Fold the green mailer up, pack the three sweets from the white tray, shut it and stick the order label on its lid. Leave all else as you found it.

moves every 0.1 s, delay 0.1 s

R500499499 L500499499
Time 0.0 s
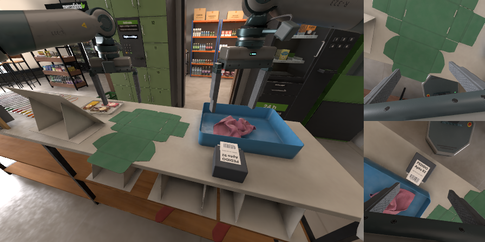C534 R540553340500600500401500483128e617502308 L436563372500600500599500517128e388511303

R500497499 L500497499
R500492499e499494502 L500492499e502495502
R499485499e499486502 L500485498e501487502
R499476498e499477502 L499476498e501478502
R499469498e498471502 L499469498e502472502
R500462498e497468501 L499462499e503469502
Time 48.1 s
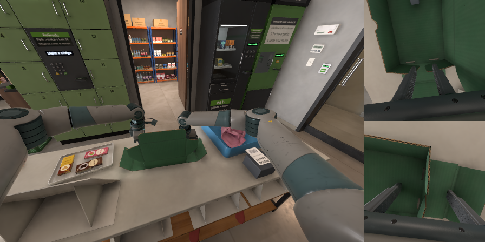C534 R504661390500600501598500519120e576573350 L443643377500600498521498402043e387556319

L502519496493500498500
L501519496493500498496
L501518496
hold
hold
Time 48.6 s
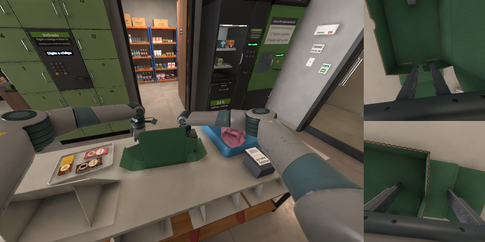C534 R504661390500600501598500519120e575573350 L443644377501600490520490403032e389558320

L501516497499499499500
hold
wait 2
R502493498499499500500
R502470498499500500500
R503447499e507470501
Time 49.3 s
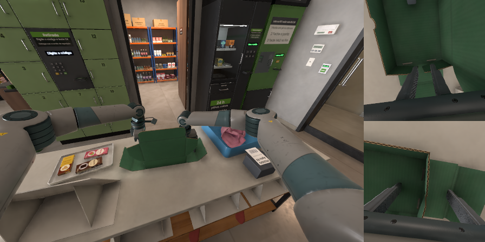C534 R504660389500600500598500519121e576572349 L443644376501599489521489403032e389558319

R505429502500501500482e510460500
R514432504499501501500e517464497
R527445506499501503464e527472494
R545464509498501505500e542484489
R558479511498500506465e554493483
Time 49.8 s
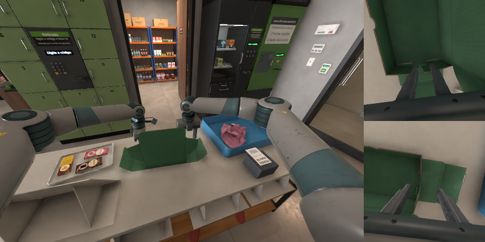C534 R513636391497600500598503518057e585560348 L443645376501599490521490403032e389558319

R568492513498500507500e558502480
R571501514498500507468e558508477
R568512513498500507500e552514477
R560523511499500507490e543517480
R544537508499500505500
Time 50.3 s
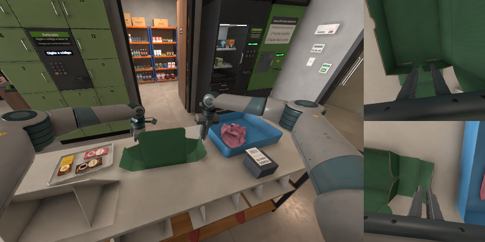C534 R538638395487599497598513518000e605561339 L443644376501599490521490403032e389558319

R528545505499500504500
R514538502
R505525501
hold
hold
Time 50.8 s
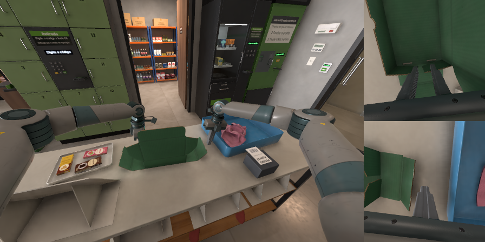C534 R543648396484599496597516518000e610567337 L443643376501599489521489403032e389557319

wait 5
R499501501
hold
hold
hold
hold
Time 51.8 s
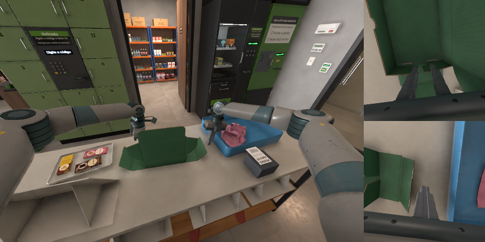C534 R543649397485599497597516518000e609568337 L443643376501599490521489403032e389557319

R494515499500500501500
R488528498
R480528496500500502500
R473516495500500501500
R469502494500500500500
R469496494501500498500
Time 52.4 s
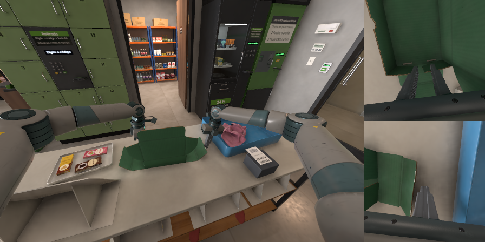C534 R536656395483598496597517518000e606572339 L443643376501599489521489403032e389557319

R474502495501500495500e476497512
R480511496502500493500e475499512
R485517497501500493500
R488520497501500494500
R488520497500500496500
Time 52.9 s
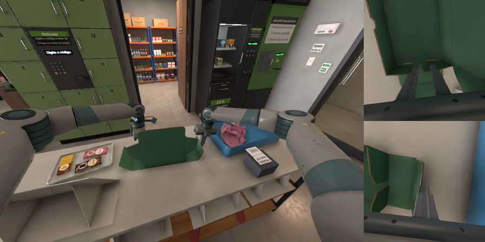C534 R529656395489599498598511518000e599571343 L443643376501599490521490403032e389558320

R488517498
R489503499
R488502498
R489502498
R492501498
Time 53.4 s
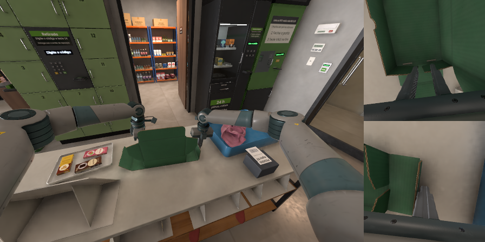C534 R525660394492600498598508518000e595572344 L443643376501599490521490403032e389557319

R494497499
R495493499
R494486499
R493480498
R490476498499500503500
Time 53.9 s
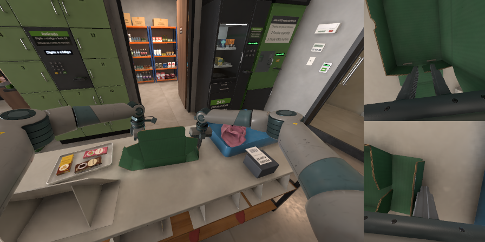C534 R524658393492600498598508518000e595571344 L443643376501599489521489403032e389557319

R488475497499500505500
R484474497498500510500
R481473496497500514500e511497496
R480472496496500519500e518501492
R479470496496500522519e520505491
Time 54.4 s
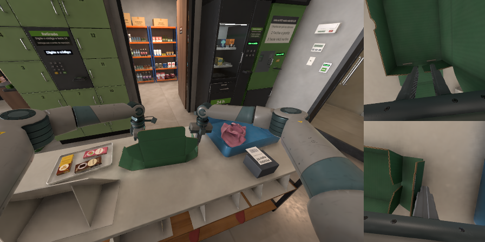C534 R521648393483599497597517517000e598569343 L443643376501599490521490403032e389557319

R477473496496500522500e518509491
R473480495497500519538e511510494
R470488495498500513500
R470497495499500508500
R477500496
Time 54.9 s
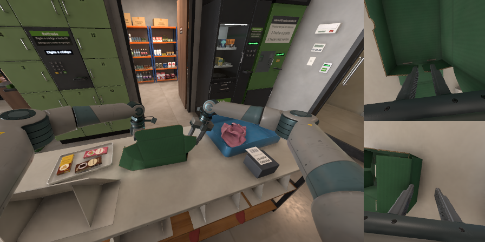C534 R512641391461592493590540516056e602571341 L443643376501599490521490403032e389557319

R485501497
hold
hold
hold
hold
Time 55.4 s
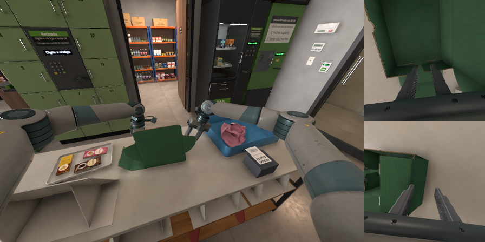C534 R508640391458591493589542516055e600572341 L443643376501599489521489403033e388557319

hold
R494502498
hold
hold
R501506499500499498495
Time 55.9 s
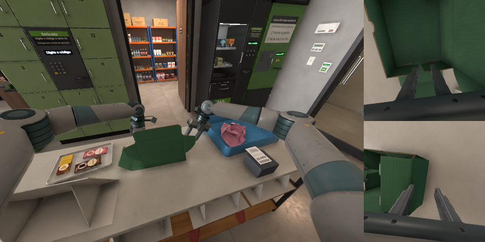C534 R508640391458591493589542516052e600572341 L443643376501599489521489403033e388557319

R509511501500499495479
R519513503501499492500
R528512505502500489484
R532513506503500487500e501491500
R532515506503500486495
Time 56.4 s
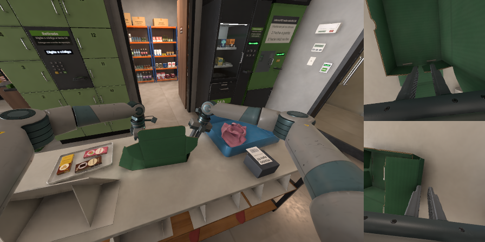C534 R515644391467594494593534517018e601571341 L443643376502599490521490403032e389557319

R530517505502500487500
R528515505502500489500
R525505505501500492500
R521492505
R515479503
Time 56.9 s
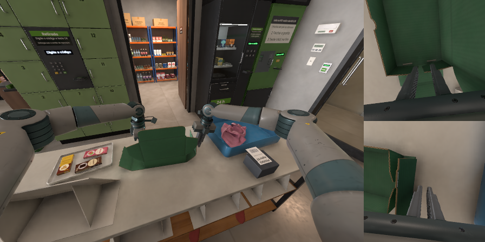C534 R525649393479598496596521518013e602569341 L443643376501599490521490403032e389557319

R509473502500500500500
R504477501
hold
hold
hold
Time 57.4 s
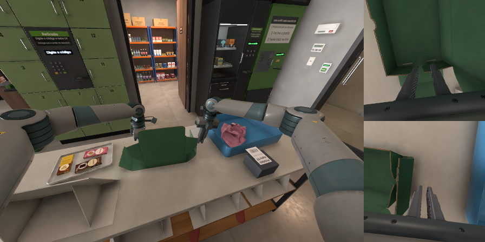C534 R528641394479598496596521518013e604566340 L443643376501599490521490403032e389557319

hold
hold
R500500500499500503500
R500501500499500506523
R501502501498500509500
R500503501498500511540e511508494
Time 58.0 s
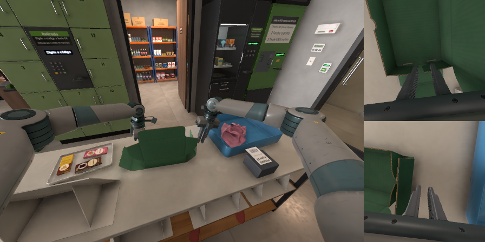C534 R528642394474596495595527517051e606568339 L443643376501599490521490403032e389557319

R491502499498500510500
R481500497499500508500
R471498495499500507500
R466497494499500507500
R465498493498500507500
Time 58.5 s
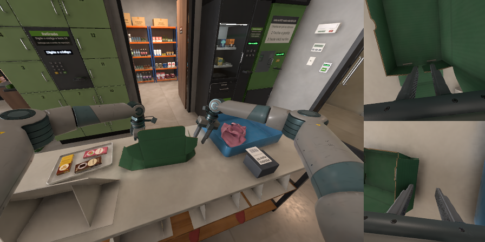C534 R520641393463593493591537517058e606570339 L443643376501599490521490403032e389557319

R465499493498500506500
R465501493
R466502493499500503500
R473502495
R481502496500500501500e489500505
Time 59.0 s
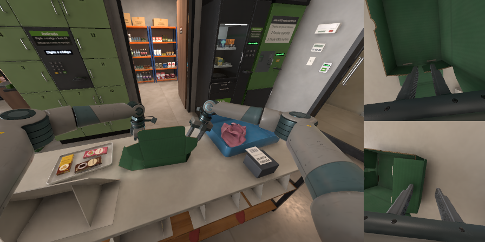C534 R509641391459591492589542516058e601572341 L443643376501599490521490403032e389557319

R489502498
hold
hold
hold
hold
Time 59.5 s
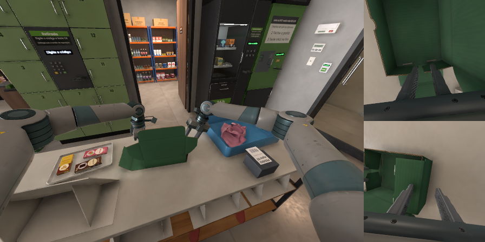C534 R507641390458590492589543516058e600572342 L443643376501599490521490403032e389557319

R494502499
R488503498500500499494
R485504497
R485504497500500498482
R488504497501500496500
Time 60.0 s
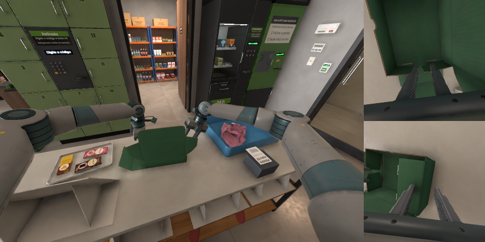C534 R503642390459591492589542516038e597572343 L443643376501599490521490403032e389557319

R490505498501500492488
R493509498502500486500
R496513499503500481497
R498520499504500477500
R500523500505500475500
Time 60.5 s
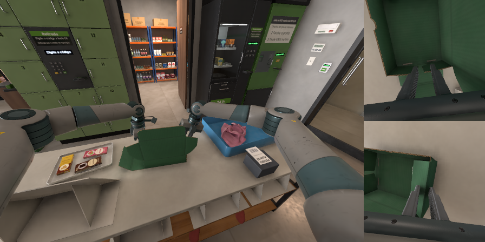C534 R500645389476597495595524517024e589569346 L443643376501599490521490403032e389557319

R501526500505500476500e451491513
R501527501504500478500e454495510
R503527501503500484500e465500507
R504528501502500489497
R505523501
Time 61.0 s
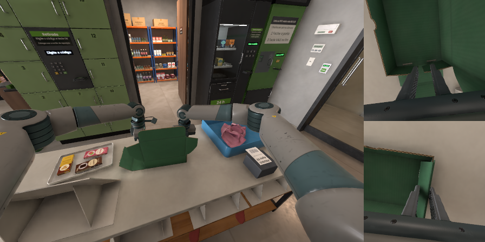C534 R500653389497600499598503518024e575567350 L444644376502599490521489403032e389558320

R506517501
hold
R505506501
hold
R504502501500500499478
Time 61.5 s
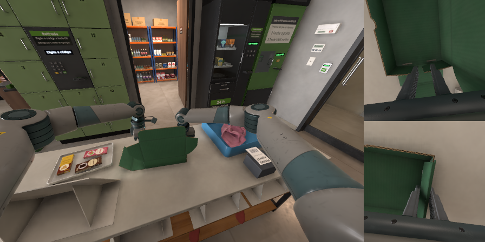C534 R501657389499600500598501518022e574568350 L443643376502599489521489403032e389558319

hold
hold
R500501500
hold
hold
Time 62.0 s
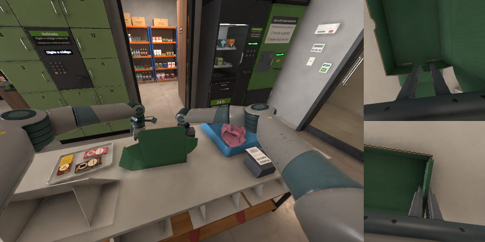C534 R502657389500600500598500518008e574568350 L443643376501599489521489403032e389558319

hold
R500503500
R500506500500500500506
R500509500
R500512500
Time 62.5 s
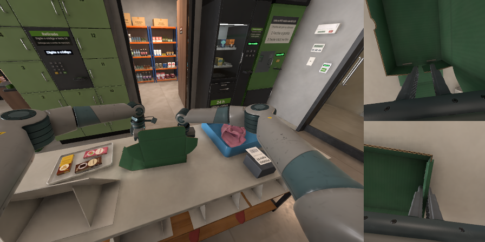C534 R502657390500600500598500518009e573569350 L443643376501599489521489403032e389558319

R500515500
R500518500
hold
R500518500499500500510
R500517500499500500495
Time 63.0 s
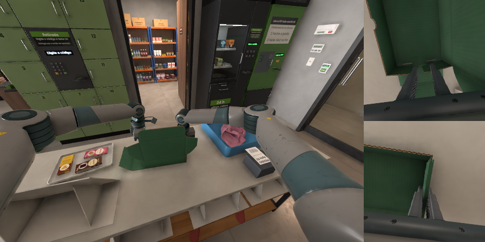C534 R502658390500600500598500518012e573570351 L443644377501599490521490403032e389558320

R500516500499500500497
R500509500500500500491
hold
hold
hold
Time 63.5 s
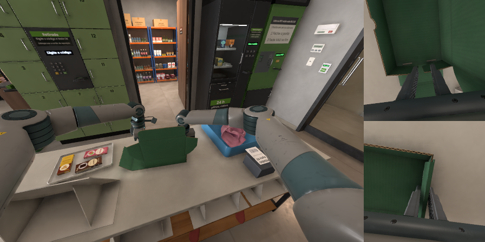C534 R501659390499600500598501518014e573570350 L443643376501599490521490403032e389558320

hold
hold
R502509501500500499495
R502509501500500499504
hold
hold
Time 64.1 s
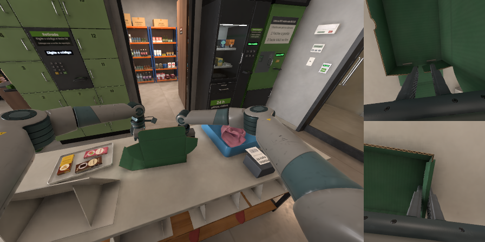C534 R501659390499600499598501518012e573571350 L443643376501599490521490403032e389558320

R501506500500500499490
R501502500 L500513498500500499525
L501498499
R500502500500500498495 L506483503501501497513
L515472517502502492500
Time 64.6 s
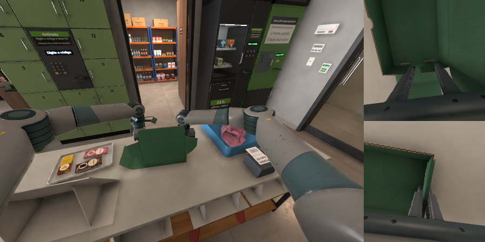C534 R502659389500600500599500517009e573570349 L444641376502599490521489403049e389557319

L528466531504503487482
L542470542506504481500e522503511
L552477549507504478489
L559485549508505476500
L565491545509505475489
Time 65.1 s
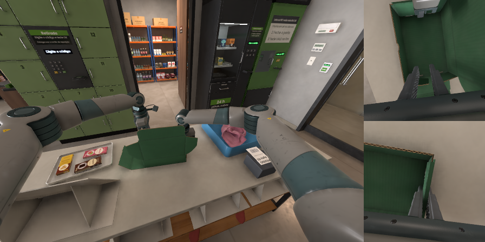C534 R502659389500600500598500518009e574569349 L461631391526596495513492401017e396557321

L571498537509505474500
L576503530509505474491e535537512
L580507525509505474500e537539510
L580509521509505475494e538541507
L572513514508504478500e535540506
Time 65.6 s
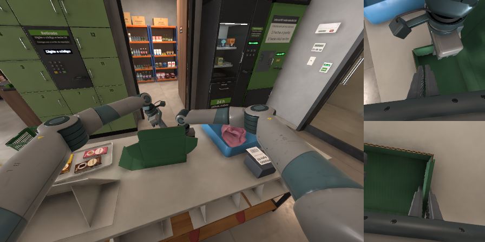C534 R502659389500600500598500518009e574569349 L486632401553585501505498400000e409570326

L558517508506503482500e529538502
L538519502504501488500e519531500
L521520498e511524499
L509518497e506517498
L503517497e506514499
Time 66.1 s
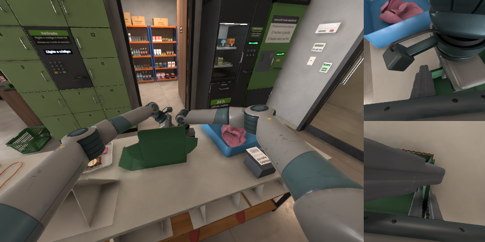C534 R502659389500600500598500518009e574569349 L501639403566575504503503400000e415581326

L500517498e506513498
R500502499500500500508 L499520498500500500500e507513499
L498520498e507510500
hold
hold
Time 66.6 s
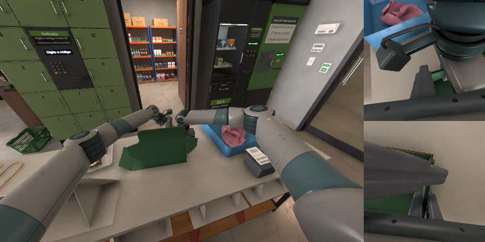C534 R502659389500600500598500518009e573570350 L502640404568573505503504400000e416583327

R500502499500500500510
hold
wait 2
R500502499499500500500
R500502499499500500492
hold
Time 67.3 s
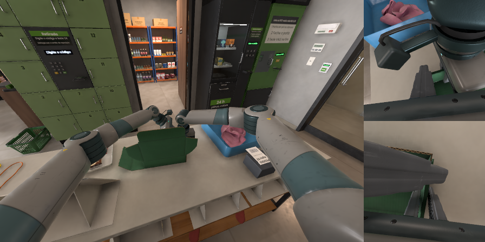C534 R501659389500600500598500518011e573570350 L503640404569573505503504400000e416583327

hold
hold
hold
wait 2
R500502500500500500503 L495507497500505502500
L496500496501510500500
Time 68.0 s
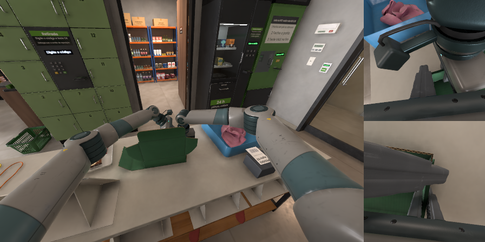C534 R502659389500600500598500518013e573570350 L503640404569572505503504400000e416583327

R500502500500500500495 L496494496501513499500
L496488496501513499500
L495487496501510499500
L493488497
R501502499 L496496497
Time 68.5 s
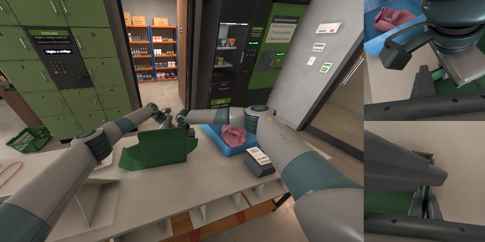C534 R502659389500600500598500518009e574570349 L501637403570571495488505401000e421582327

L497503498
L497509498
L497512497
L496513497
L495517497
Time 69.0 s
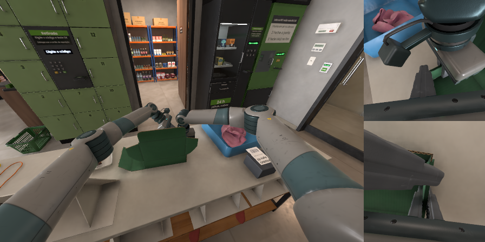C534 R502659389500600500598500518009e574570349 L501638403571571495488506401000e421583327

L494521497500500501500
L493524497
L493525497
R502502499500501500504
hold
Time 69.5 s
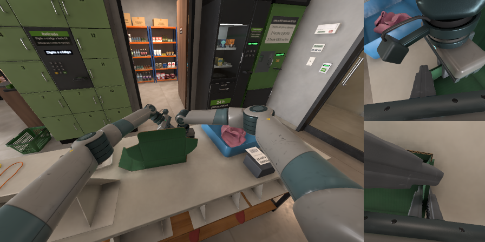C534 R502659390500600500598500518013e573570350 L500639404573568496488507401000e421585328

R501502499
hold
hold
R500502499499500500497
hold
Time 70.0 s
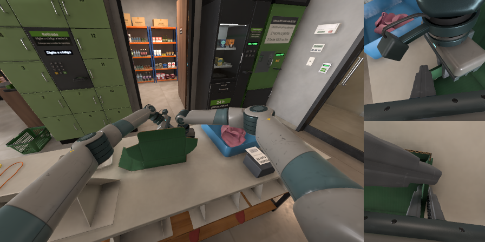C534 R501659390500600500598500518011e573570350 L500639404573568496488507401000e421585328

hold
hold
hold
hold
hold
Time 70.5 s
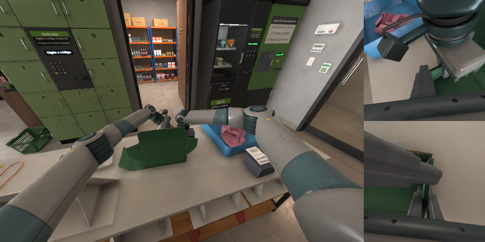C534 R501659390500600500598500518011e573570350 L500639404573568496488507401000e421585328

hold
hold
hold
hold
hold
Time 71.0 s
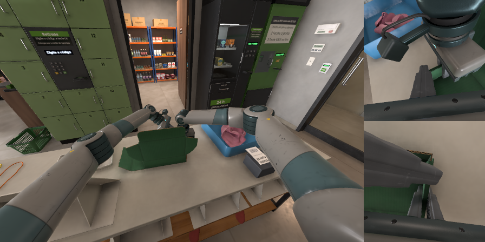C534 R501659390500600500598500518011e573570350 L500639404573568496488507401000e421585328

hold
hold
hold
hold
hold
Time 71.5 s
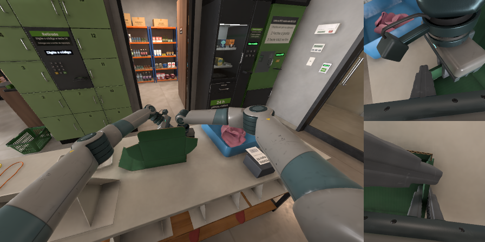C534 R501659390500600500598500518011e573570350 L500639404573568496488507401000e421585328

R501497500
R500494500
R500493500
hold
hold
R500497501
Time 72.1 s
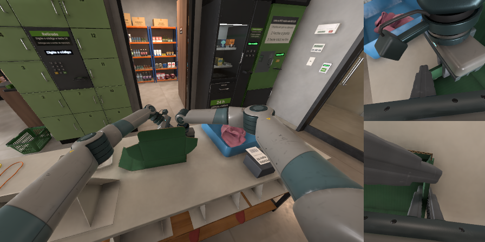C534 R501658389500600499598500518011e573570350 L500639404573568496488507401000e421585328

hold
R500499501500500500496
hold
hold
hold
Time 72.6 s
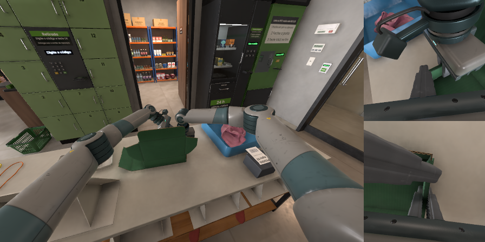C534 R501658389501600499598499518009e573569350 L500639404573568496488507401000e421585328

R500499501
R500499501500500501497
R500501501500500501497
R500504501500501501497
R500507501500501501497
R500510501500501501497
R500512501500501501497
hold
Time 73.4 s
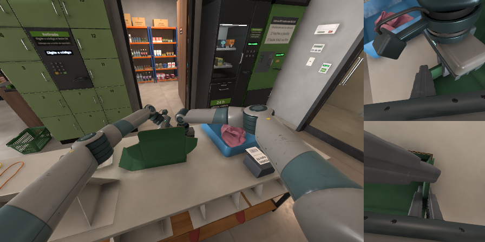C534 R501658390501600499598499518009e572570351 L499639404573568496488508401000e421586328

hold
hold
hold
hold
R500507501
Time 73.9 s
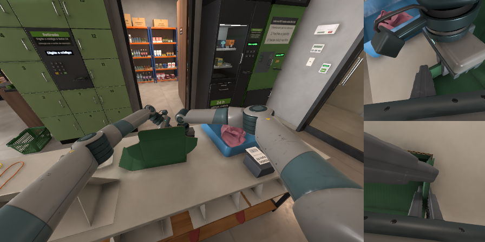C534 R501658390501600499598499518009e572570351 L499640405572569496488508401000e421586328

R500503501500501501510e501498500
R500502501
R500501501
hold
L499519498
